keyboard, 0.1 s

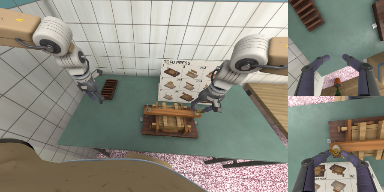R 281 443 260, 0 100 -1, -98 0 20, 24, tips 0 -21 146, 0 20 146. L -243 420 307, 0 100 0, 87 0 -49, 33, tips 0 25 146, 0 -25 146. Base. Head 14 52. Camera 596, 0 79 62, 100 0 0

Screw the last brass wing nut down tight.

R> r7 q2 z8 index 0 1 0
